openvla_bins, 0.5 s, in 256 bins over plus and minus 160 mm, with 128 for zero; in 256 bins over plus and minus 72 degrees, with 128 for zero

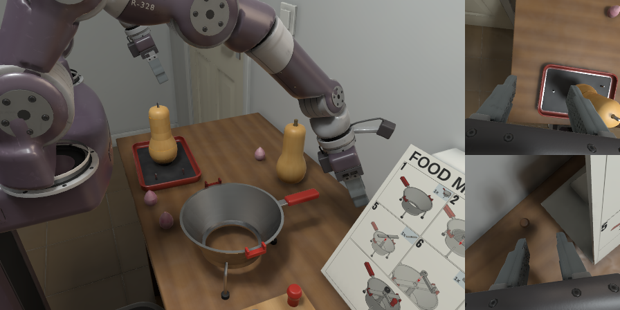R 258 77 717, 45 80 41, -14 51 -85, 39. L -215 -242 1046, 32 74 59, 31 50 -81, 70. Base. Camera 574, 0 -85 -52

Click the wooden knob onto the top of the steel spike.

159 163 166 127 130 139 107 128 128 128 128 128 128 191 128 128 128
